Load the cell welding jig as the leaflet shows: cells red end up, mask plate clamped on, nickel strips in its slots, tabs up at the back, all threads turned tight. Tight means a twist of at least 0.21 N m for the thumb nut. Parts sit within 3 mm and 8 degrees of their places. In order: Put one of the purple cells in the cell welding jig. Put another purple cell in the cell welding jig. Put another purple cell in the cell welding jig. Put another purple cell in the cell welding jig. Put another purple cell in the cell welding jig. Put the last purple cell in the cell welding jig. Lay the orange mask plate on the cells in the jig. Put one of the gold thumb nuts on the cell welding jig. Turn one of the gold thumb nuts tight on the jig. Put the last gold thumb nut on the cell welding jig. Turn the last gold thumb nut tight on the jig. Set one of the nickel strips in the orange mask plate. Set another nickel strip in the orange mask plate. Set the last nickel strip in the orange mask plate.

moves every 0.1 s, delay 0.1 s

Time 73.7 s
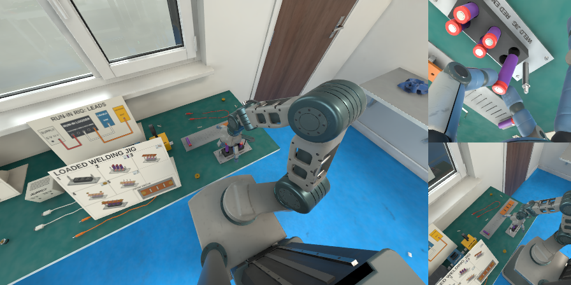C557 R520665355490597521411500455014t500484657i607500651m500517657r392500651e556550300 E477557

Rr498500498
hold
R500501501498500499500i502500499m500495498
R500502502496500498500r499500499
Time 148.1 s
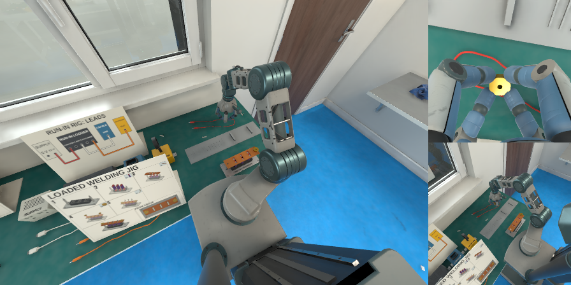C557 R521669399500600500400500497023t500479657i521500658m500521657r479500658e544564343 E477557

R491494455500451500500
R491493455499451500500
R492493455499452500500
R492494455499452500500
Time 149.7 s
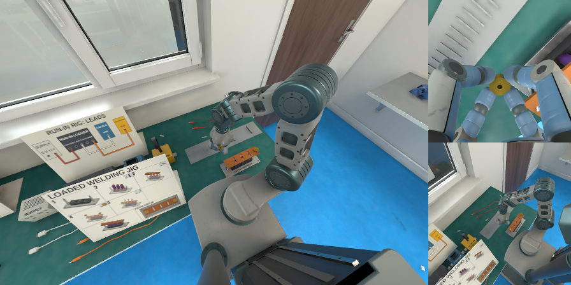C557 R511664348500600500537500407023t500479657i521500658m500521657r479500659e549549311 E477557

Ri485502493r515502493
R500497500i485502493r515502493
R500492500i485502493r515502493
R500489500t500506498i485502493r515502493
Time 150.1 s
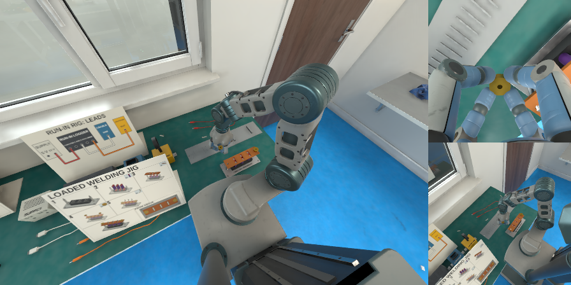C558 R511663348500600500536500407023t500479657i521500658m500521657r479500658e550549311 E477557

R500488500i485502493r515502493
R500491500i485502493r515502493
Ri485502493r515502493
Ri485502493r515502493
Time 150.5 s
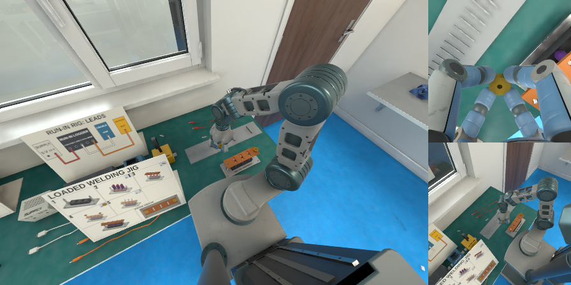C557 R511659348500600500536500407023t500479657i521500658m500521657r479500658e551548309 E477557

Ri485502493r515502493
Ri485502493r515502493
Ri485502493r515502493 B496500500
Ri485502493r515502493 B484500500
Ri485502493r515502493 B468500500
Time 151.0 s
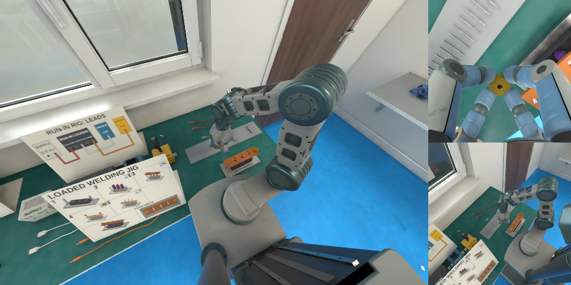C558 R511659348500600500536500407023t500479657i521500658m500521657r479500658e552548307 E477557

Ri485502493r515502493 B458500500
Ri485502493r515502493 B457500500
Ri485502493r515502493 B464500500
Ri485502493r515502493 B478500500
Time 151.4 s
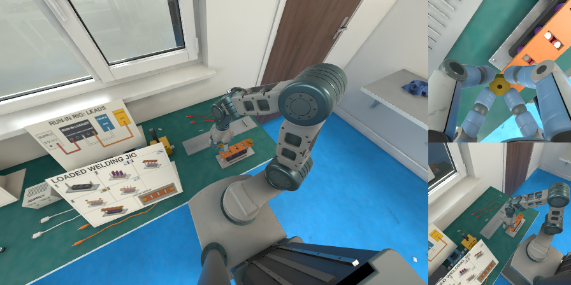C557 R511659348500600500536500407023t500479657i521500658m500521657r479500658e552548308 E477557

Ri485502493r515502493
Ri485502493r515502493
Ri485502493m501487494r515502493
Ri485502493m501487494r515502493
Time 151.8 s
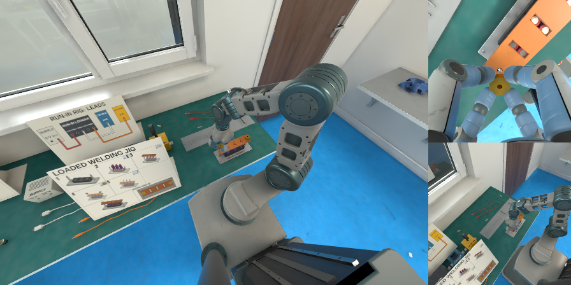C558 R511659348500600500536500407023t500479657i521500658m500521657r479500658e551548309 E477557

Ri485502493m501487494r515502493
Ri485502493m501487494r515502493
Ri485502493m501487494r515502493
Ri485502493m501487494r515502493
Ri485502493m501487494r515502493
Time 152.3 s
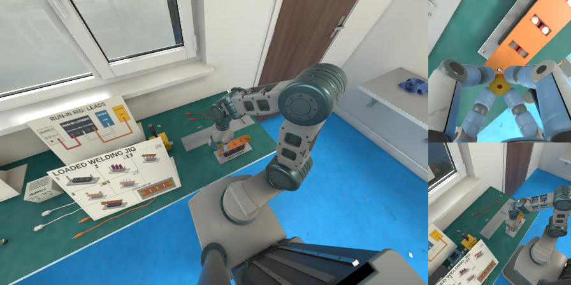C557 R511659348500600500536500407023t500479657i521500658m500521657r479500658e551548309 E477557

Ri485502493m501487494r515502493
Ri485502493m501487494r515502493
R500502500i485502493m501487494r515502493
R500504500i485502493m501487494r515502493
R500506500i485502493m501487494r515502493
R500506500i485502493m501487494r515502493
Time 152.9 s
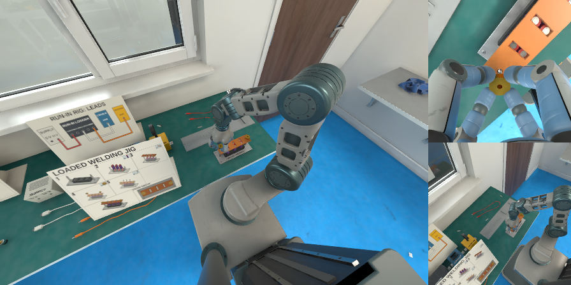C557 R511661348500600500536500407023t500479657i521500658m500521657r479500658e550549310 E477557

R500505500i485502493m501487494r515502493
R500505500i485502493m501487494r515502493
R500506500i485502493m501487494r515502493
R500506500i485502493m501487494r515502493
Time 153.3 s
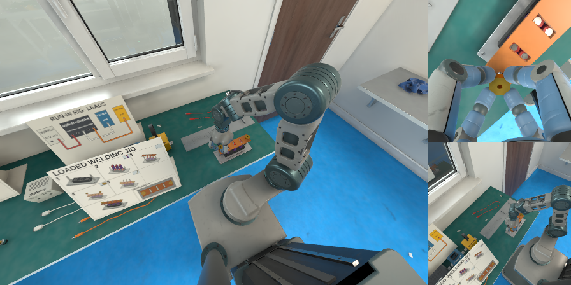C557 R511663348500600500536500407023t500479657i521500658m500521657r479500658e549549311 E477557

R500505500i485502493m501487494r515502493
R500504500i485502493m501487494r515502493
R500504500i485502493m501487494r515502493
R500504500i485502493m501487494r515502493
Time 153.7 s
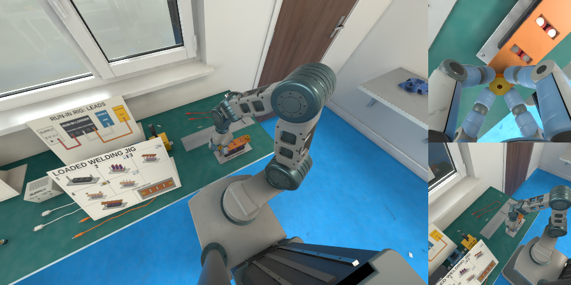C557 R511665348500600500536500407023t500479657i521500658m500521657r479500658e548550312 E477557

R500503500i485502493m501487494r515502493
Ri485502493m501486494r515502493
R500500500t500506497i485502493m501487495r515502493
Ri485502493m501487495r515502493
Ri485502493m501487494r515502493
Ri485502493m501487494r515502493
Ri485502493m501487494r515502493
Ri485502493m501487494r515502493
R500500500500507500500i485502493m501487494r515502493
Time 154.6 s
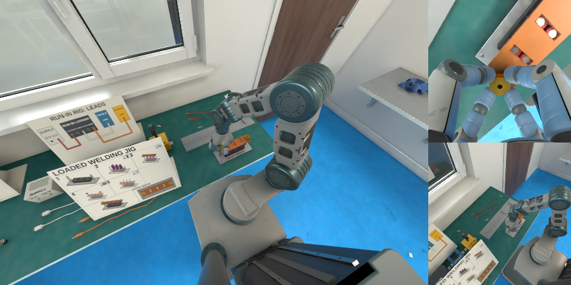C557 R511666348500600500536500407023t500479657i521500658m500521658r479500658e548550313 E477557

R500501500500528501500i485502493m501487494r515502493
R500501500500548501500i485502493m501487494r515502493
R499501500500556500500i485502493m501487494r515502493
R499501500500557500500i485502493m501487494r515502493
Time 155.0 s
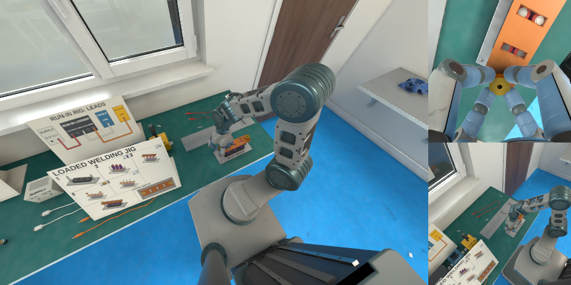C557 R511666348499600500489500401023t500479657i521500658m500521658r479500658e548550312 E477557

R499501500500557500500i485502493m501487494r515502493e499503497
R499501500500557500500i485502492m501487494r515502493
R499501500500557500500i485502492m501487494r515502493
R499501500500557500500i485502493m501487494r515502493
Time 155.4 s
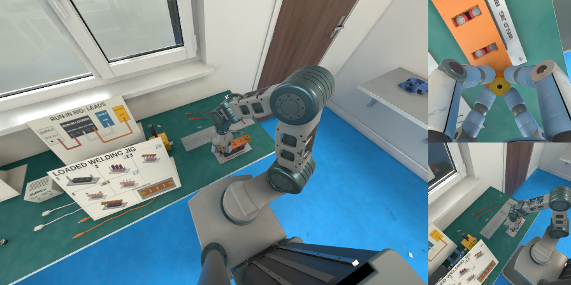C557 R511666348500600501418500442023t500479657i521500658m500521657r479500658e548551311 E477557

R500501500500558500500i485502493m501487494r515502493
R500501500500558501500i485502493m501487494r515502493e500504497
R499501500500557501500i485502493m501487494r515502493
R499501500500557500500i485502493m501487494r515502493
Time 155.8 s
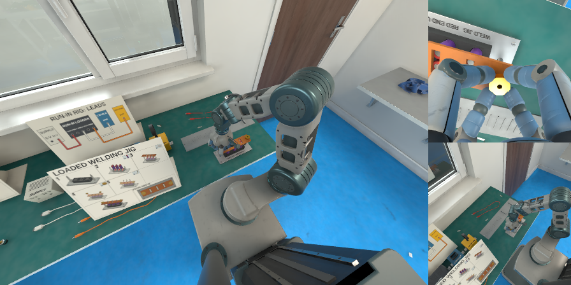C557 R511666348500600501403500523023t500479657i521500658m500521657r479500658e548551310 E477557

R499501500499557500500i485502493m501487494r515502493
R500501500500557501500i485502493m501487494r515502493e500504496
R500501500500557501500i485502493m501487494r515502493
R499501500500558500500i485502493m501488494r515502493
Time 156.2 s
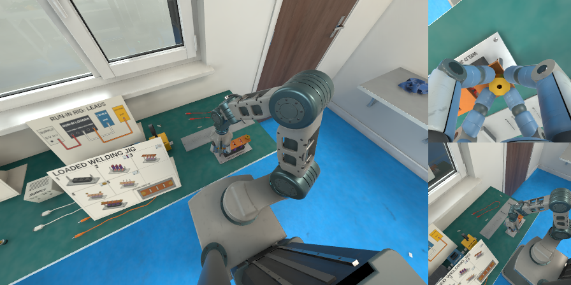C557 R511666348500600501453500588023t500479657i521500658m500521657r479500658e548552309 E477557

R499501500499557500500i485502493m501487494r515502493
R500501500500557501500i485502493m501487494r515502493
R500501500500557501500i485502493m501487494r515502493
R500501500500558500500i485502493m501487494r515502493
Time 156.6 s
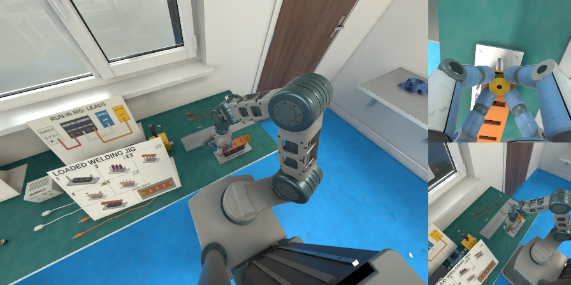C557 R511666348500600500535500594023t500479657i521500658m500521657r479500658e548553309 E477557

R499501500500558500500i485502493m501487494r515502493
R499501500500557500500i485502493m501487494r515502493
R500501500500557501500t500506498i485502493m501487494r515502493
R500501500500557500500t500504499i490502496m501491497r510502496e501498503
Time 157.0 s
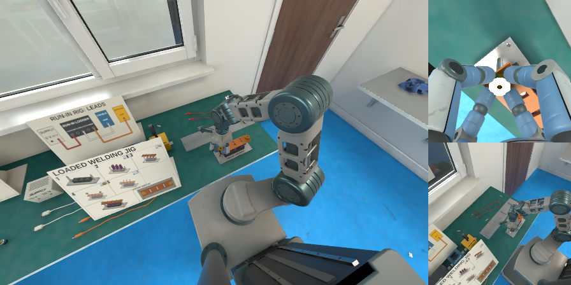C557 R511666348500600499593500536023t500479657i521500658m500521657r479500658e548554308 E477557

R500501500500557500500t500501499i498500499m500498499r502500499
R499502500500550500500t500499500i501500500m500502500r498500500
R500501500501530500500t500496500i504500500m500503500r497500500
R500501500500510500500t500496500i504500500m500504500r496500500
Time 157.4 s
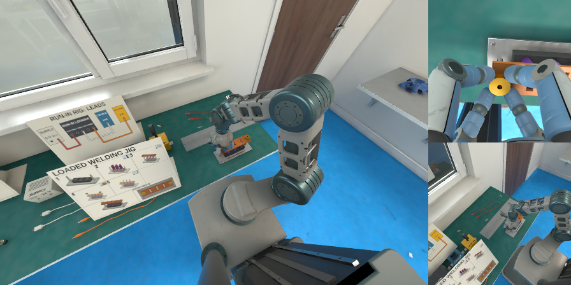C557 R511666348500600500592500462026t500478657i523500658m500523658r478500658e548553309 E477557

hold
Ri502500500r496500500
Rr498500499
hold
R501500500t500499500r500500499
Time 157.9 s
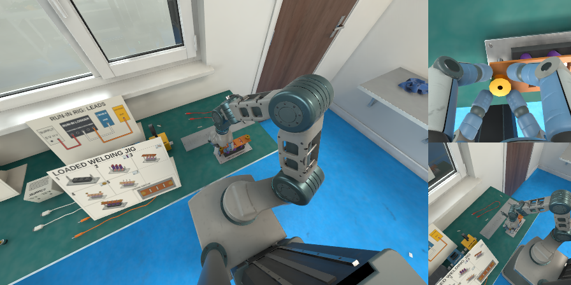C557 R511667348500600499591500459033t500474657i526500658m500527658r473500658e548553308 E477557

hold
hold
hold
R500500500500476500500
R500500500501452500500
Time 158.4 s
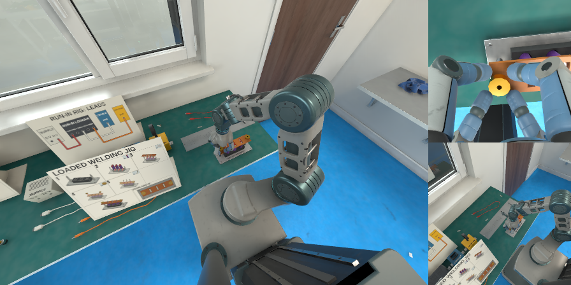C557 R512667348500600499596500471034t500473657i526500658m500527658r473500657e548553309 E477557

R499500501501442500500
R500500500500441500500
R500500500500440500500
R500500500500440500500e500499501
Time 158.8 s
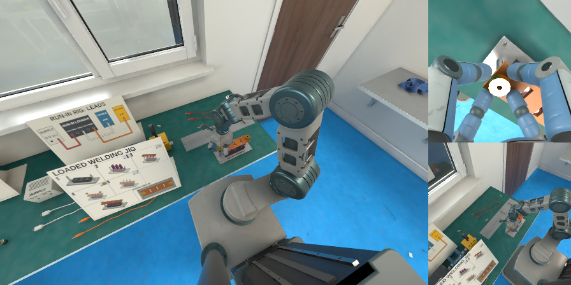C558 R511667348500600500584500555034t500473657i526500658m500527658r473500657e548551310 E477557

R500500500500441499500
R500500500500441499500
R500500500500440500500
R500500500500440500500
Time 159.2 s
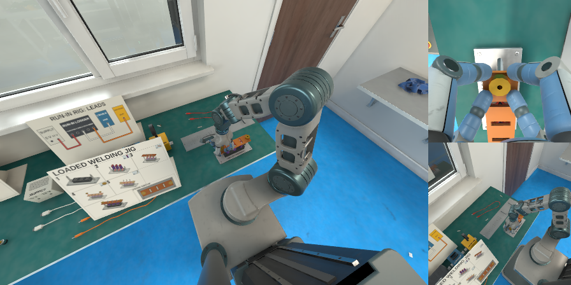C558 R511667348500600500511500599034t500473657i526500658m500527658r473500657e548551311 E477557

R500500500500441500500
R499500500500441500500
R500500500500441500500e499501500
R501500500500441499500
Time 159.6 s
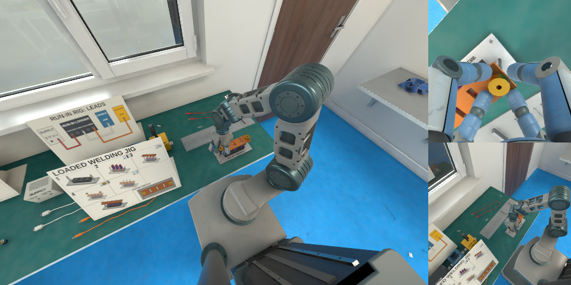C558 R511667348500600500431500572034t500473657i526500658m500527658r473500657e548550312 E477557

R500500500500441499500
R499501501500440500500
R500501500500441500500
R500500499500441500500
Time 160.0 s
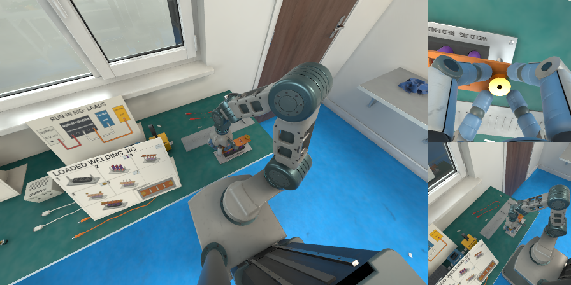C557 R511667348500600500400500493034t500473657i526500658m500527658r473500657e547550314 E477557

R500500500500441500500
R500500500500441500500e501501499
R500500500501440500500
R500500500501440500500t500504500i494500499m500494499r505500500
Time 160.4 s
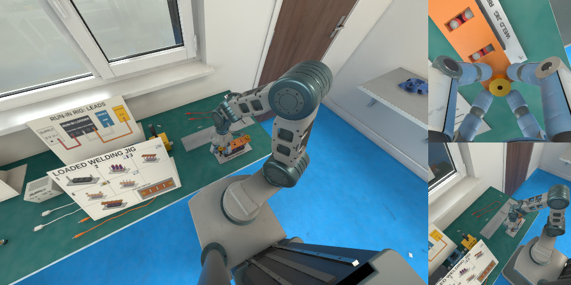C557 R511667348500600500442500418034t500473657i526500658m500527658r473500657e547549314 E477557

R500500500500441500500
R500500500500449500500t500504500
R500500500500490500500t500499500i498500499m500499499r501500499
R500500500500534500500t500502498i494500497m500494497r505500497
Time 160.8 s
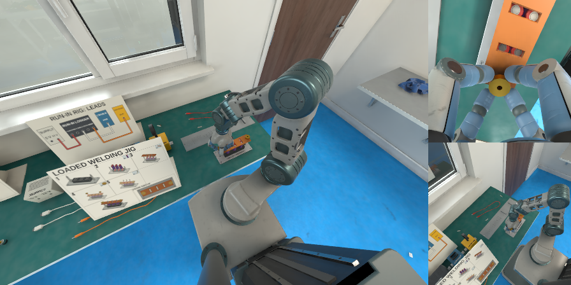C557 R511667348500600500497500400026t500477657i522500658m500522657r477500657e547549315 E477557

R500500500500556500500t500506497i488500495m500489495r511500495
R500499500500560500500t500508496i485500493m500486493r514500494e501502497
R500499500500560500500t500507497r513500494
R500499500500561500500
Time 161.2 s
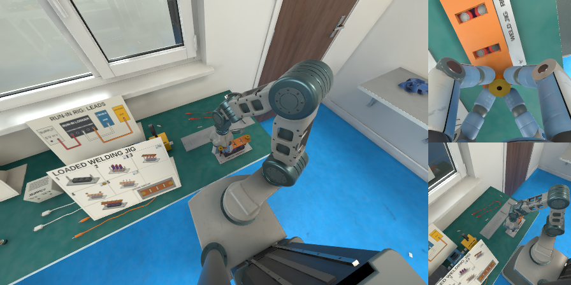C557 R511667348500600500423500436022t500479656i520500657m500521656r479500656e547549314 E477557

R500499501500561500500m500487494
R500499501500560500500
R500499501500560500500e501503496
R500499501499560500500
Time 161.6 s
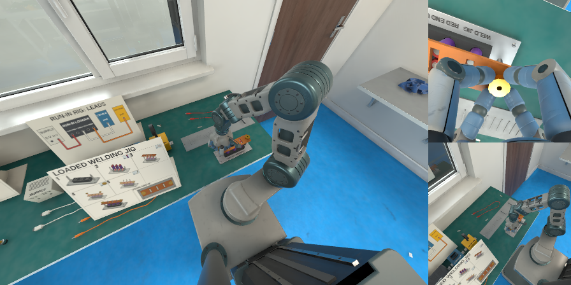C558 R512667348500600500402500520022t500479656i520500657m500520656r479500656e547550313 E477557

R500499500500560500500
R500499500500560500500
R500499500500561500500
R500499500500561501500
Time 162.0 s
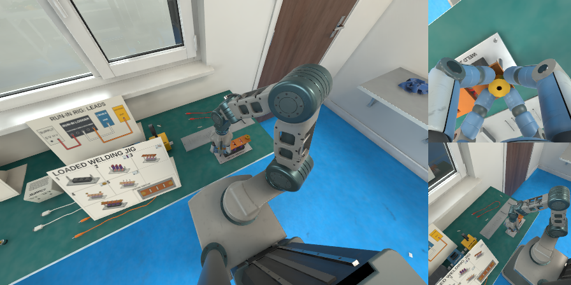C557 R511667348501600500454500589022t500479656i520500657m500520656r479500656e547550313 E477557

R500499500500560501500e502503495
R500499500500560500500
R500499500500560500500
R500499500500560500500
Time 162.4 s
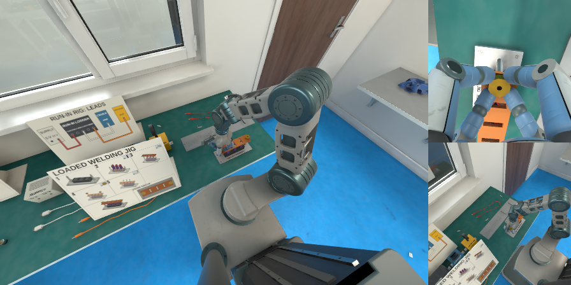C558 R511667348501600500540500592022t500479656i520500657m500520656r479500656e547551311 E477557

R500499500500560500500
R500499500500560500500e501503494
R500499500500560500500
R500498500501560501500t500504498i490500495m500490495r510500495
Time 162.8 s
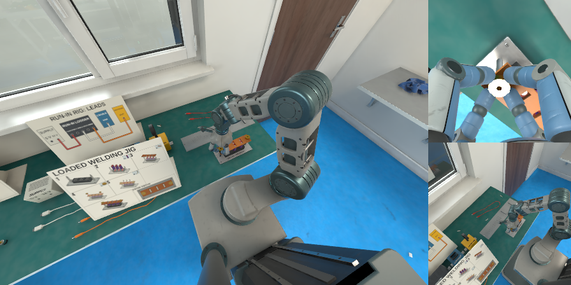C557 R511667348500600500596500527022t500479656i520500657m500520656r479500656e547553310 E477557

R500499500500560500500t500501500i496500499m500497499r503500499
R500499500500557500500t500499500i501500500m500501500r499500500
R500499500500536500500t500498500i502500500m500502500r498500500
hold
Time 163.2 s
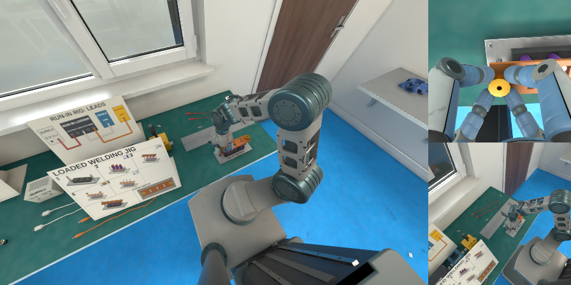C557 R512667348500600500589500454026t500477656i522500657m500522657r477500657e548553309 E477557

R500499500500502500500
hold
Rt500501500
R500500500500495500500
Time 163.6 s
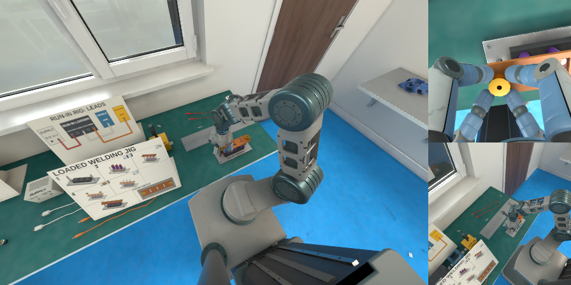C557 R512667348500600500588500452027t500477656i523500657m500523657r476500657e548553309 E477557

R500500500500475500500
R500500500500453500500e500500500
R500500500500442500500
R500500499500440500500
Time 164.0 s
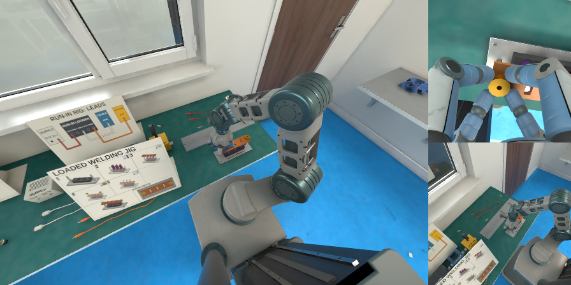C557 R511667348500600500600500508027t500477656i523500657m500523657r476500656e548553310 E477557

R500501500500439500500
R500500500500439500500
R500500500500440500500
R500500500500440500500
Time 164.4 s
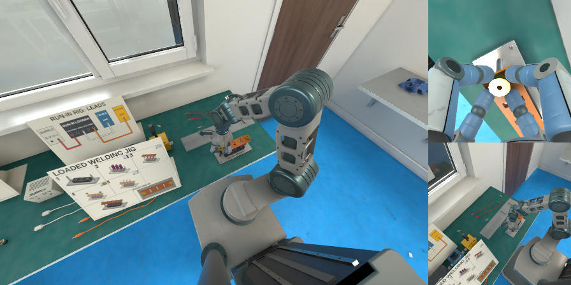C557 R511667348500600500556500583027t500477656i523500657m500523657r476500656e548551311 E477557

R500500500500440500500e500500500
R500500500500440500500
R500500500500440500500
R500500501500439500500
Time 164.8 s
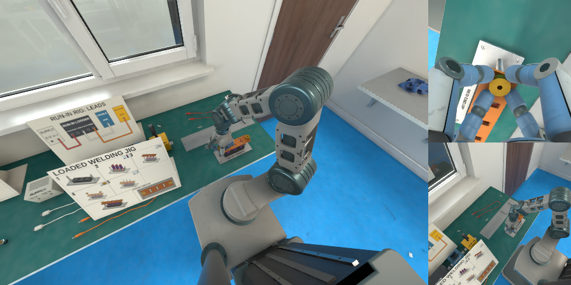C557 R511667348500600500471500596027t500477656i523500657m500523657r476500656e548551312 E477557

R500500500500439500500
R500500500500440500500
R500500500500440499500
R500500500501440499500e500500498
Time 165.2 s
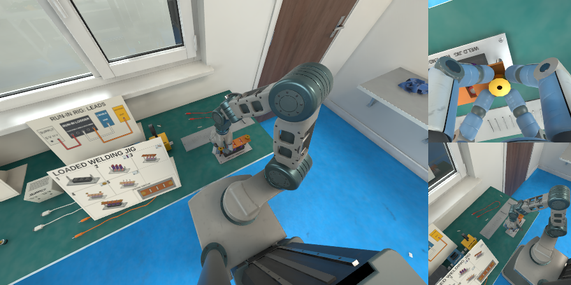C558 R511667348500600500407500537027t500477656i523500657m500523657r476500656e547550313 E477557

R500500500501440500500
R500500500500440500500
R499500501500440500500
R500500500500439500500
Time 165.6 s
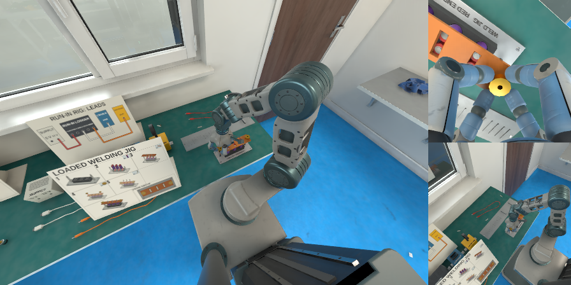C558 R511667348500600500413500451027t500477656i523500657m500523657r476500656e547549313 E477557

R500499499500439500500
R500500500500440499500t500502501i501500500m500497501r503500501
R500500500501440500500t500499501
R500500500501448500500t500498501i499500500m500501500r499500500
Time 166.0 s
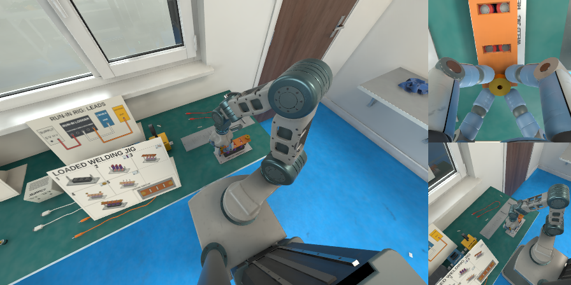C558 R511667348500600500484500401026t500478657i524500657m500522658r478500657e547548314 E477557

R501500500500489500500t500501499i493500498m500495497r503500498
R500500500500534500500t500506497i488500495m500489494r510500495e500503498
R500500500500556500500t500508496i485500493m500486493r513500493
R500499500500560500500
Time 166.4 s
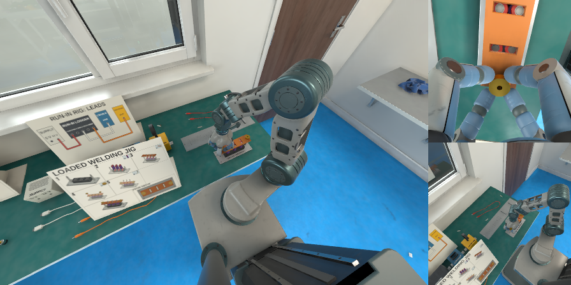C557 R511667348500600500459500409023t500478656i521500656m500521656r478500656e547549314 E477557

R499499501500560500500i487500494r512500494
R500499501500561500500
R500499500500561500500e501503497
R500499501500560500500
